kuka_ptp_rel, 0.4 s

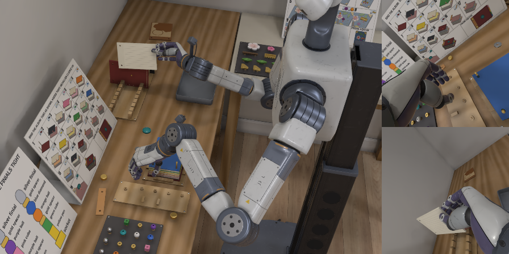R joints 7 13 -16 117 -51 -71 142, 586 -301 224, 99 -3 -16, -4 -100 -6, 0, tips 16 42 123, 21 57 125, 4 55 124, -13 54 121, -27 55 109. L joints 26 45 -41 122 24 -82 51, 498 201 96, 0 0 -100, -100 0 0, 31, tips 15 -24 125, 21 -70 126, 4 -70 126, -12 -70 122, -28 -72 110. Torso joints 735. Base. Camera 230 1342 1325, 9 -75 -66, -98 -17 6

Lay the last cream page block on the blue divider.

R: PTP_REL {A1 -3.12, A2 1.35, A3 4.12, A4 10.79, A5 29.12, A6 -0.32, A7 -5.19}
L: PTP_REL {A1 0.12, A2 -0.08, A3 -0.03, A4 0.02, A5 0.01, A6 -0.17, A7 -0.01}
L: GRIP(30.9)
